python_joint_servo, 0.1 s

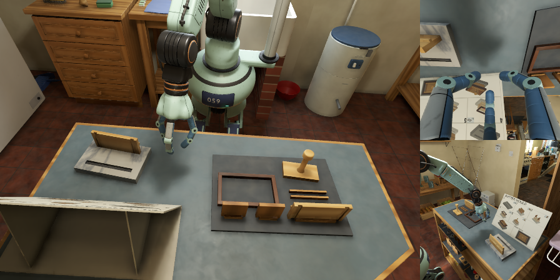R joints 12 14 111 6 28 -72, 494 -100 138, 32 -5 -95, 54 83 14, 40, tips 0 -28 147, 24 14 146, -24 14 147. Torso joints 234. Base. Camera 944 25 655, -68 -4 -73, -9 100 3
arm.servo_j([0.207, 0.236, 1.931, 0.113, 0.485, -1.263])
arm.gripper.move(0.040)
arm.move_thumb(0.000, -0.028, 0.147)
arm.move_index(0.024, 0.014, 0.146)
arm.move_middle(-0.024, 0.014, 0.147)
torso.move(0.234)
base.move(0.000, 0.000, 0.000)

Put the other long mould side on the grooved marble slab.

arm.servo_j([0.088, 0.214, 2.001, 0.114, 0.325, -1.489])
